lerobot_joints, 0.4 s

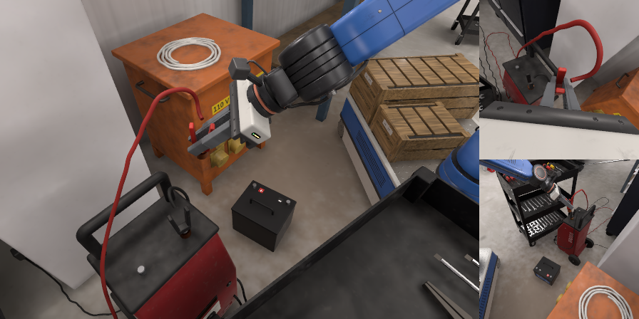R joints 77 22 97 131 -21 50, 398 -963 726, -11 -74 -66, -99 1 15, 17. Camera 801 -895 1122, -67 3 -74, 6 100 -1
{"j1.pos": 77.2, "j2.pos": 22.4, "j3.pos": 97.0, "j4.pos": 131.1, "j5.pos": -20.8, "j6.pos": 49.9, "grip.pos": 13}

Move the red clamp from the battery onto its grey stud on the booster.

{"j1.pos": 72.6, "j2.pos": 28.3, "j3.pos": 84.0, "j4.pos": 139.6, "j5.pos": -29.2, "j6.pos": 52.8, "grip.pos": 0}
